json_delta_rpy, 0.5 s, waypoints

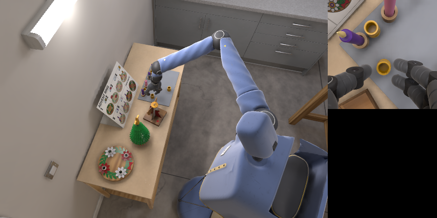R 824 -375 81, 20 -4 -98, -50 -86 -7, 34, tips 0 -29 177, 15 28 178, -15 27 178. Base. Camera 244 424 1576, 25 -42 -87, -85 -52 1

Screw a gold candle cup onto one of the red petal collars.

{"arm": {"position": {"x": 4.3, "y": 1.5, "z": -36.6}, "rotation": {"roll": 2.0, "pitch": 11.6, "yaw": 0.2}, "grip": 0.19, "thumb": {"thumb_x": 0.0, "thumb_y": 4.0, "thumb_z": 0.0}, "index": {"index_x": 0.0, "index_y": -5.0, "index_z": 0.0}, "middle": {"middle_x": 0.0, "middle_y": -5.0, "middle_z": 0.0}}, "base": {"forward": -0.1, "left": -0.1, "turn_left": 0.0}}
